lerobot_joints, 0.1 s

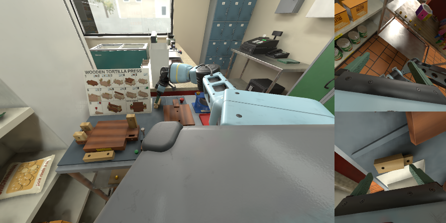R joints 110 77 -103 53 -65 62 134, 486 -702 884, 33 10 -94, -27 96 1, 101. L joints 37 76 -97 132 -56 -30 -78, 188 209 716, 47 -57 -67, -63 -75 20, 110. Torso joints 429. Base. Head -66 40. Camera 136 -78 1348, 31 -70 -64, -92 -40 0
{"right_j1.pos": 110.4, "right_j2.pos": 77.0, "right_j3.pos": -103.1, "right_j4.pos": 53.1, "right_j5.pos": -65.3, "right_j6.pos": 61.8, "right_j7.pos": 133.6, "right_grip.pos": 92, "left_j1.pos": 36.5, "left_j2.pos": 75.5, "left_j3.pos": -96.7, "left_j4.pos": 131.8, "left_j5.pos": -55.9, "left_j6.pos": -30.2, "left_j7.pos": -78.2, "left_grip.pos": 100, "t1.pos": 428.5, "forward.pos": 0.0, "left.pos": 0.0, "turn_left.pos": 0.0, "pan.pos": -66.3, "tilt.pos": 40.0}

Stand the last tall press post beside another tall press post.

{"right_j1.pos": 107.8, "right_j2.pos": 75.8, "right_j3.pos": -103.1, "right_j4.pos": 51.6, "right_j5.pos": -63.4, "right_j6.pos": 59.8, "right_j7.pos": 132.4, "right_grip.pos": 92, "left_j1.pos": 36.5, "left_j2.pos": 75.5, "left_j3.pos": -96.7, "left_j4.pos": 131.8, "left_j5.pos": -55.9, "left_j6.pos": -30.2, "left_j7.pos": -78.2, "left_grip.pos": 100, "t1.pos": 428.5, "forward.pos": 0.0, "left.pos": -0.1, "turn_left.pos": 0.0, "pan.pos": -66.3, "tilt.pos": 40.0}
